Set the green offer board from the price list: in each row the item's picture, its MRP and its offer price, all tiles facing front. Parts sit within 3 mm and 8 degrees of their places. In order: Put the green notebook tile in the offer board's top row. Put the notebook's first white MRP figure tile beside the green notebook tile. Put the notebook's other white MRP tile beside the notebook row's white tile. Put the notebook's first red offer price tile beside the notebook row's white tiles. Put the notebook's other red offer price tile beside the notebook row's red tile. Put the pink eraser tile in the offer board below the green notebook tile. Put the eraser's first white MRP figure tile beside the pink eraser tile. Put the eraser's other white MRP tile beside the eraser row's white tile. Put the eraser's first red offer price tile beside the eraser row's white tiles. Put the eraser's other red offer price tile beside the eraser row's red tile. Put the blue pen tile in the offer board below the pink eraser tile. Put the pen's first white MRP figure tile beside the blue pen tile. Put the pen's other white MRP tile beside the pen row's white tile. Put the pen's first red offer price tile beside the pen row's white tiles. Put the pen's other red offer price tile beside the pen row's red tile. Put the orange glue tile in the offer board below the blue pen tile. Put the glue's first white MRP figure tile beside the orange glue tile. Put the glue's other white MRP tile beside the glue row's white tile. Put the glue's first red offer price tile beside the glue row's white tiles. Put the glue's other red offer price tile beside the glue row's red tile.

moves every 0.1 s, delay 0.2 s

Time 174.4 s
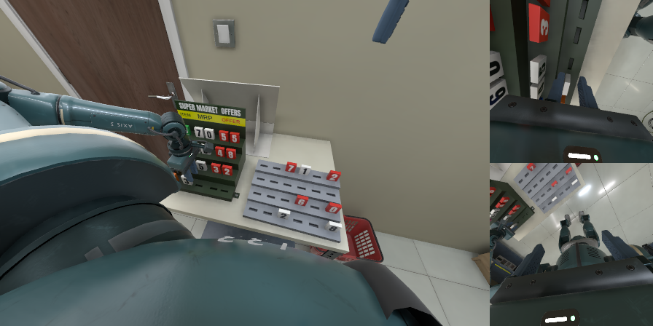C547 R537511278501600500581499441110e578473218 L453622337501600499477500403027e390537308 E537547

L551499482
L550499482500501500500
L551499482
L551499482e544532527
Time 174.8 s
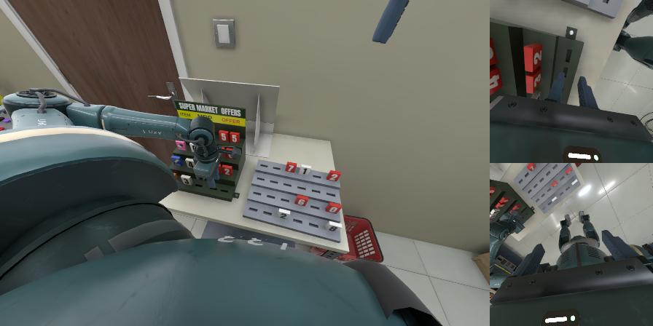C547 R537511278501600500581499441110e578473218 L475621330500600499476500403027e402551321 E537547

L551499482e548528525
L550499482e552525521
L550499482
L551499482
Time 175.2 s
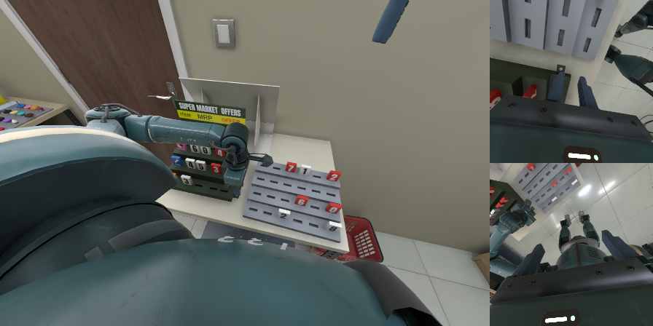C547 R537511278501600500581499441110e578473218 L496621322500600500476500403027e422563331 E537547

L551499481500501500500
L550499481
L551499482
L551499482
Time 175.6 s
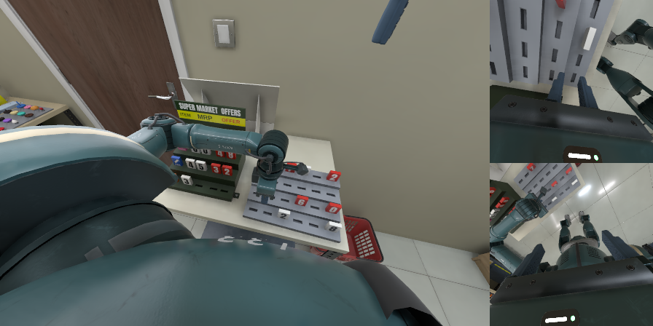C547 R537511278501600500581499441110e578473218 L518621315499600500475500403027e446572336 E537547

L550498482500501499500
L550498482
L551499482
L550499482
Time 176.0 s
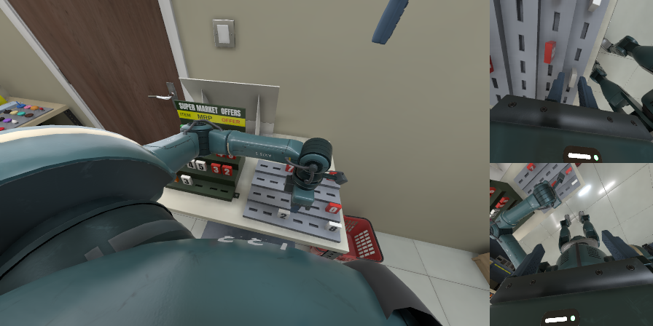C547 R537511278501600500581499441110e578473218 L540620308500600500474500403027e470574333 E537547

L547500483500501500500
L541502486
L533504488
L522506492
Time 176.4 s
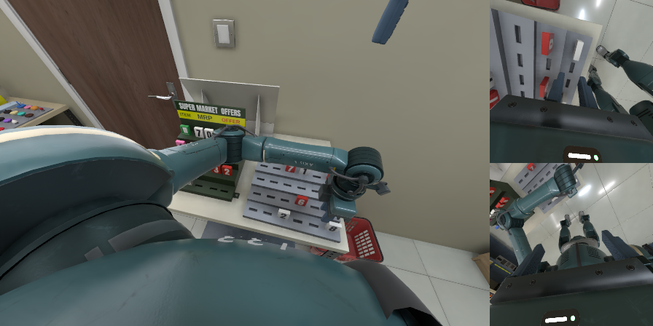C547 R537511278501600500581499441110e578473218 L560620301499600500473500404027e490573326 E537547

L511508496
L504507499
hold
L500501501
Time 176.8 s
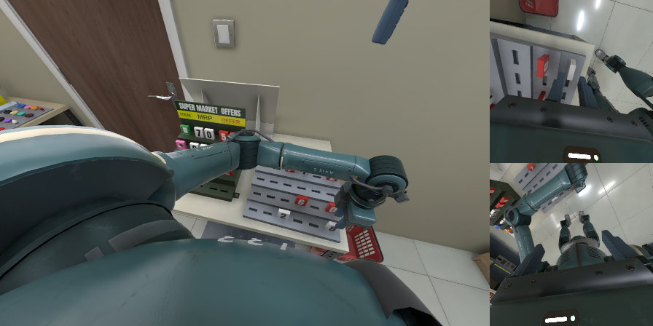C547 R537511278501600500581499441110e578473218 L566623299500600501473500404027e495573322 E537547

hold
hold
L500501500
L500508500
L501516500
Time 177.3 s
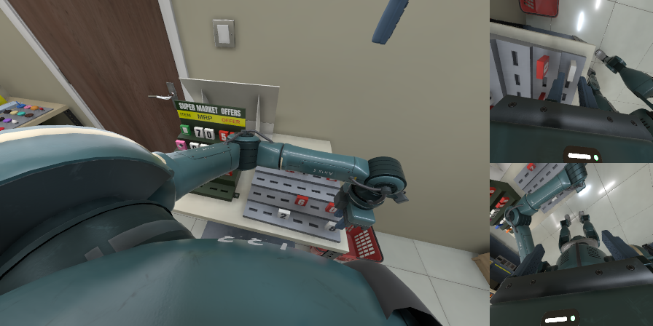C547 R537511278501600500581499441110e578473218 L566623299500600501473501404027e495573322 E537547

L501520500
L500518500
L499513500
L500508500
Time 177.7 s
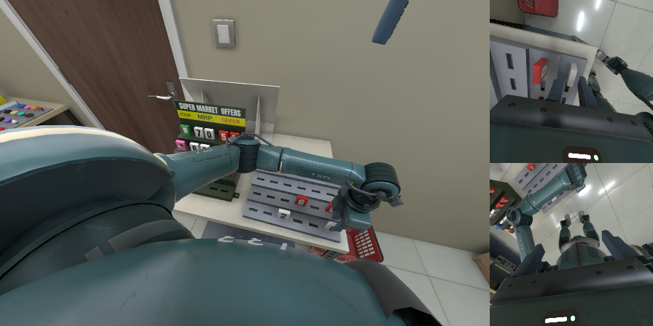C547 R537511278501600500581499441110e578473218 L566630299500600501473500404027e495576321 E537547

hold
hold
L500500500500500500473
hold
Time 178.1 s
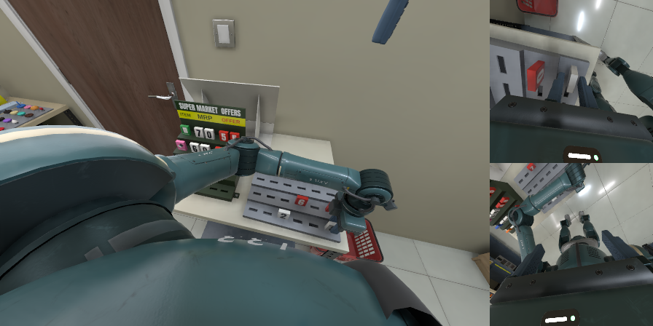C547 R537511278501600500581499441110e578473218 L566633299500600501473501404027e495577321 E537547

hold
hold
hold
hold
